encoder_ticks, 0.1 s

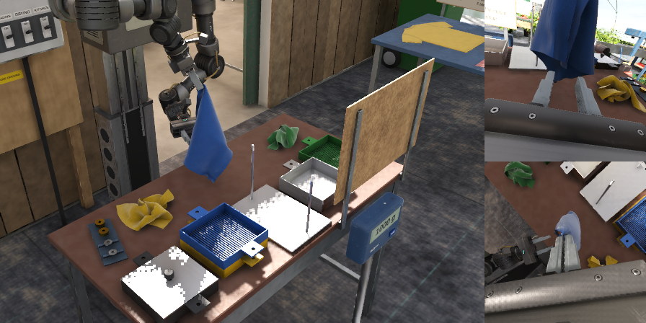R joints 102 21 -100 135 -63 -16 141, 410 -50 376, 21 37 -91, 87 -49 0, 2. L joints -2 13 -89 86 68 6 15, 327 -5 122, 93 -37 -4, -37 -93 -1, 34. Torso joints 927. Base. Camera 1512 -998 1049, -58 60 -55, 72 70 1
3211,2292,913,3585,1334,1870,3654,2,2030,2191,1036,3025,2820,2112,2215,34,927,0,0,2048

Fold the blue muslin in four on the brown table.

3227,2268,904,3602,1313,1852,3752,0,2030,2192,1036,3025,2820,2112,2215,34,927,0,0,2048
